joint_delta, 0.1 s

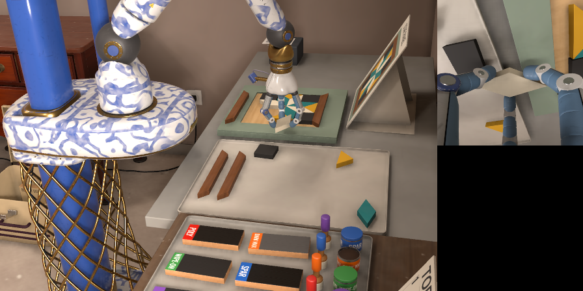R joints -11 38 17 114 -22 30 1, 442 175 875, 1 -1 -100, 73 68 0, 42, tips 0 -29 146, 25 14 146, -26 14 146. Torso joints 586. Base. Camera 718 -1303 1594, -27 84 -46, 96 27 -7

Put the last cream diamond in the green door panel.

R415501499497511501594485t500502499i497499499m504498499 B500500500
